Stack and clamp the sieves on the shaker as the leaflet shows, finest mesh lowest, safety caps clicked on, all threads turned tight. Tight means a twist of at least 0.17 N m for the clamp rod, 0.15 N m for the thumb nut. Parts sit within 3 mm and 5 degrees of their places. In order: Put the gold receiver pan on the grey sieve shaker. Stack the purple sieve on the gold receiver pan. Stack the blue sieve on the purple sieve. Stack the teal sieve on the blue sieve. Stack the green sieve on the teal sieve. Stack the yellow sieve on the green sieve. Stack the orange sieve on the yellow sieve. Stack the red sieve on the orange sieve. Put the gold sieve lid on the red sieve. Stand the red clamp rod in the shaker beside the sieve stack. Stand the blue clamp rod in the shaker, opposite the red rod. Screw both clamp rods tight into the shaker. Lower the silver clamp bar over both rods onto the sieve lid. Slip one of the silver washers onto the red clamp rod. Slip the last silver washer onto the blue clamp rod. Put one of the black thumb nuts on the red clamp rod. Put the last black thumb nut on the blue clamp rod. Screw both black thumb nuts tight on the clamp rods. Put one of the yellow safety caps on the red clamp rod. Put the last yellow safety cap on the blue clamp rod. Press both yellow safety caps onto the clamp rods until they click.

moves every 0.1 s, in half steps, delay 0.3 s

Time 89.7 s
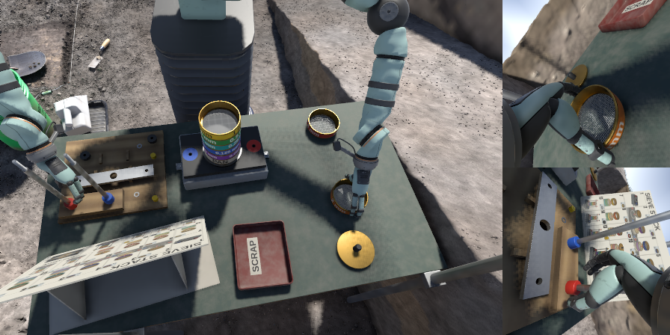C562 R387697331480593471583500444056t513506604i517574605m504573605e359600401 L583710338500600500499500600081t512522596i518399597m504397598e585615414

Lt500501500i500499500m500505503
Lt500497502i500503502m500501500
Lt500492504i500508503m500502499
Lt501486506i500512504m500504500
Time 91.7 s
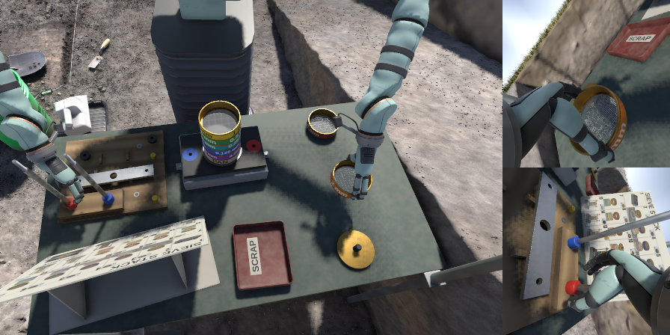C562 R387697331480593471583500444056t513506604i517574605m504573605e359600401 L576683340500600499499501600081t513519599i518405601m503406602e594600422

L418440528501500502500
L412444528
L410452529t499492503
L408458530
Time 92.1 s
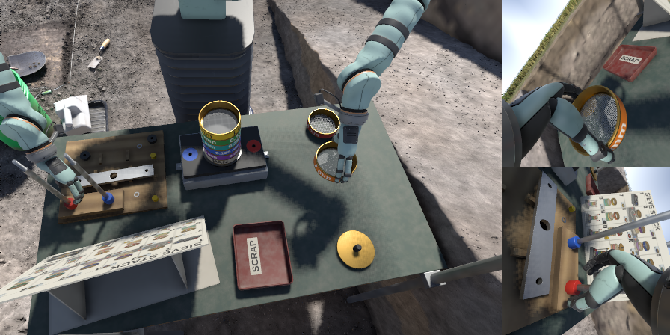C562 R387697331480593471583500444056t513506604i517574605m504573605e360600401 L560668345501600500499501600081t512519599i518406601m504406603e595591425

L408462530
L408462530e469486459
L407464531
L407466531
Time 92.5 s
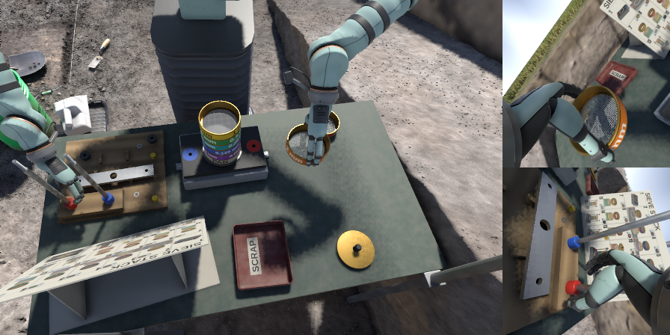C562 R387697331480593471583500444056t513506604i517574605m504573605e360600401 L541658351500600500499500600081t512520599i518406601m504407603e593588422

L408468530
L407468531
L407470531
L408474530
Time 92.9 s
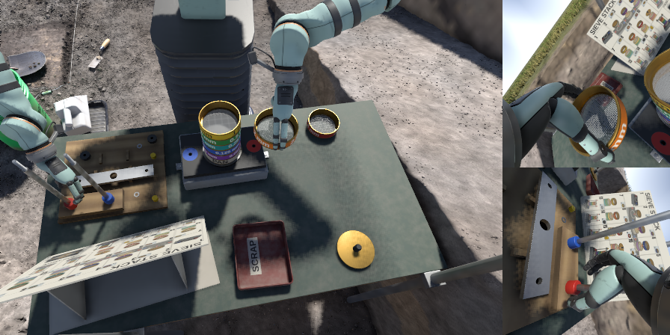C562 R387697330480593471583500444056t513506604i517574605m504573605e360600401 L520651357500600500499500600081t512520599i518406601m504407603e586585413

L409478532e424478449
L415484530
L438496522
L465506515
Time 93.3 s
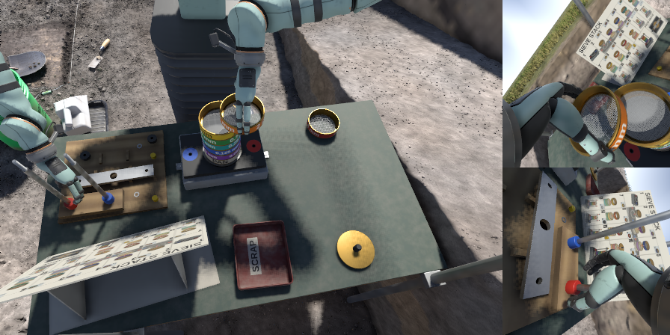C562 R387697330480593471583500444056t513506604i517574605m504573605e360600401 L500646363500600500499500600081t512520599i518406601m504407603e573582401

L486506508
Lt499492502i498512504m500510502
hold
hold
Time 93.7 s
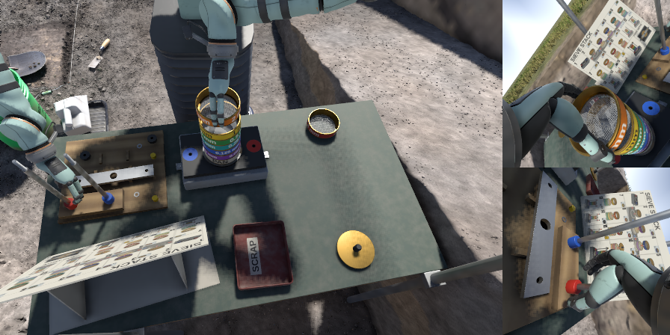C562 R387697330480593471583500444056t513506604i517574605m504573605e360600401 L487646367501600500499500600081t513520599i518406601m504407603e559580393

hold
hold
L503496503
L505496502
hold
